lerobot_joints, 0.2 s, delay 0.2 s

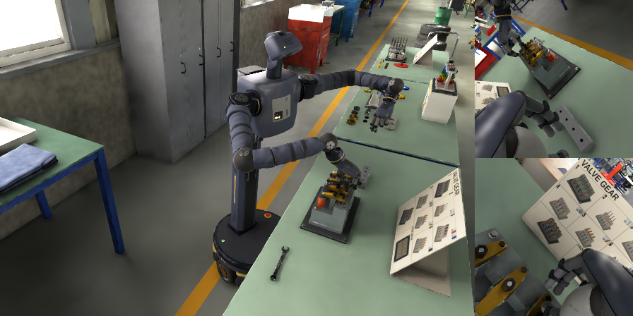R joints 72 37 -66 100 66 -69 19, 580 -81 1028, 0 0 -100, 76 65 0, 16, tips 16 35 122, 24 67 125, 6 66 125, -10 40 66, -22 39 59. L joints 82 85 -72 104 124 -81 -59, 420 371 1087, 0 0 -100, -21 98 0, 23, tips 15 -27 124, 24 -66 125, 6 -66 125, -9 -40 66, -21 -39 59. Torso joints 728. Base. Camera 1140 -1125 1823, -65 55 -53, 63 77 3
{"right_j1.pos": 71.8, "right_j2.pos": 36.6, "right_j3.pos": -66.4, "right_j4.pos": 99.6, "right_j5.pos": 65.9, "right_j6.pos": -69.1, "right_j7.pos": 18.6, "right_grip.pos": 17, "right_thumb_x.pos": 15.6, "right_thumb_y.pos": 35.2, "right_thumb_z.pos": 122.4, "right_index_x.pos": 24.1, "right_index_y.pos": 66.6, "right_index_z.pos": 125.3, "right_middle_x.pos": 6.3, "right_middle_y.pos": 66.0, "right_middle_z.pos": 125.3, "right_ring_x.pos": -10.0, "right_ring_y.pos": 40.1, "right_ring_z.pos": 65.8, "right_little_x.pos": -21.7, "right_little_y.pos": 39.1, "right_little_z.pos": 59.3, "left_j1.pos": 82.5, "left_j2.pos": 85.4, "left_j3.pos": -72.3, "left_j4.pos": 103.6, "left_j5.pos": 123.5, "left_j6.pos": -80.6, "left_j7.pos": -59.4, "left_grip.pos": 24, "left_thumb_x.pos": 15.2, "left_thumb_y.pos": -27.3, "left_thumb_z.pos": 124.2, "left_index_x.pos": 23.9, "left_index_y.pos": -65.8, "left_index_z.pos": 125.1, "left_middle_x.pos": 6.4, "left_middle_y.pos": -65.7, "left_middle_z.pos": 125.3, "left_ring_x.pos": -9.4, "left_ring_y.pos": -40.3, "left_ring_z.pos": 66.2, "left_little_x.pos": -20.9, "left_little_y.pos": -38.7, "left_little_z.pos": 59.4, "t1.pos": 727.9, "forward.pos": 0.0, "left.pos": 0.0, "turn_left.pos": 0.0}

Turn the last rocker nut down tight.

{"right_j1.pos": 71.1, "right_j2.pos": 38.7, "right_j3.pos": -66.0, "right_j4.pos": 102.7, "right_j5.pos": 65.9, "right_j6.pos": -69.4, "right_j7.pos": 19.4, "right_grip.pos": 26, "right_thumb_x.pos": 13.1, "right_thumb_y.pos": 26.2, "right_thumb_z.pos": 124.9, "right_index_x.pos": 24.1, "right_index_y.pos": 66.7, "right_index_z.pos": 125.3, "right_middle_x.pos": 6.3, "right_middle_y.pos": 66.2, "right_middle_z.pos": 125.4, "right_ring_x.pos": -10.1, "right_ring_y.pos": 40.4, "right_ring_z.pos": 65.6, "right_little_x.pos": -21.6, "right_little_y.pos": 39.5, "right_little_z.pos": 59.0, "left_j1.pos": 82.5, "left_j2.pos": 85.5, "left_j3.pos": -72.3, "left_j4.pos": 103.7, "left_j5.pos": 123.6, "left_j6.pos": -80.6, "left_j7.pos": -59.4, "left_grip.pos": 24, "left_thumb_x.pos": 15.3, "left_thumb_y.pos": -27.5, "left_thumb_z.pos": 124.2, "left_index_x.pos": 23.8, "left_index_y.pos": -66.4, "left_index_z.pos": 125.6, "left_middle_x.pos": 6.3, "left_middle_y.pos": -66.4, "left_middle_z.pos": 125.2, "left_ring_x.pos": -9.5, "left_ring_y.pos": -40.4, "left_ring_z.pos": 66.2, "left_little_x.pos": -20.7, "left_little_y.pos": -38.6, "left_little_z.pos": 59.4, "t1.pos": 727.8, "forward.pos": 0.1, "left.pos": 0.0, "turn_left.pos": 0.0}
